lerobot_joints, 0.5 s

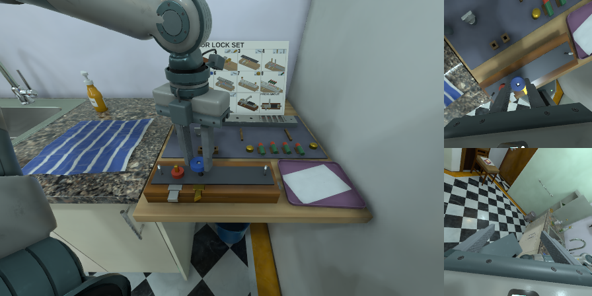R joints 147 -7 0 117 118 -75 36, -145 -1 443, -37 78 -51, 60 61 52, 128. L joints 149 41 -119 134 131 -75 75, 371 191 81, 0 0 -100, 0 -100 0, 38. Torso joints 528. Base. Head 22 39. Camera 132 34 349, 72 30 -63, 38 -92 0
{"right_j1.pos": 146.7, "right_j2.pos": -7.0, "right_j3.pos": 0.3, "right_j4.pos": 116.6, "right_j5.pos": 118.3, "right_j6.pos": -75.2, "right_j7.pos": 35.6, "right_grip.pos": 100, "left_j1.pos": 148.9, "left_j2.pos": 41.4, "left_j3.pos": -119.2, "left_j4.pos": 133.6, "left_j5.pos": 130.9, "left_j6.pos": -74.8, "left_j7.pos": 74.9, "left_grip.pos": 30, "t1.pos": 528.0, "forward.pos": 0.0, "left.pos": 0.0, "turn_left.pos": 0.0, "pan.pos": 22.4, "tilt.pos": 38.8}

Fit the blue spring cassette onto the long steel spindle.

{"right_j1.pos": 146.7, "right_j2.pos": -7.0, "right_j3.pos": 0.3, "right_j4.pos": 116.6, "right_j5.pos": 118.3, "right_j6.pos": -75.2, "right_j7.pos": 35.6, "right_grip.pos": 100, "left_j1.pos": 147.7, "left_j2.pos": 41.4, "left_j3.pos": -119.8, "left_j4.pos": 135.2, "left_j5.pos": 128.9, "left_j6.pos": -73.1, "left_j7.pos": 76.3, "left_grip.pos": 21, "t1.pos": 528.0, "forward.pos": 0.0, "left.pos": 0.0, "turn_left.pos": 0.0, "pan.pos": 22.4, "tilt.pos": 38.8}
